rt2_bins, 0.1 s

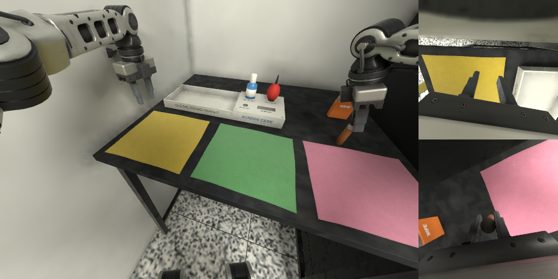R 419 -455 878, -20 -30 -93, -83 56 -1, 26. L 619 173 888, 0 0 -100, 82 -57 0, 40. Base. Head -5 42. Camera 123 -7 1121, 74 -7 -67, -9 -100 0

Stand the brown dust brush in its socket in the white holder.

0 128 128 132 128 128 128 235 128 128 128 128 128 128 163 128 128 128 128 128
